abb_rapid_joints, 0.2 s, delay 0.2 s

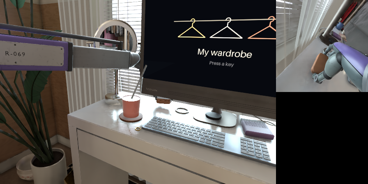R joints 62 83 237 -39 -66 85, 335 -750 36, 7 -15 -99, -68 -73 7, 41, tips 15 2 122, 15 83 112, 7 31 72, -8 28 67, -17 30 58. Torso joints 591. Camera -445 -394 335, 92 -25 -30, -26 -97 2
MoveAbsJ [61.8,83.3,236.6,-39.4,-65.6,84.7], vmax, fine, tool0;
g_MoveTo 40.6;
Set_thumb [14.7,1.5,121.9];
Set_index [15.4,83.0,111.8];
Set_middle [6.5,31.3,72.4];
Set_ring [-7.9,27.6,67.1];
Set_little [-16.7,29.9,58.4];
Set_torso [591.1];

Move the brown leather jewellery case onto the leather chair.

MoveAbsJ [61.3,82.7,230.0,-43.9,-59.3,76.2], vmax, fine, tool0;
g_MoveTo 26.0;
Set_thumb [15.8,15.9,122.3];
Set_index [16.4,73.7,110.7];
Set_middle [6.6,32.0,70.4];
Set_ring [-7.9,28.8,64.1];
Set_little [-16.3,31.2,57.1];
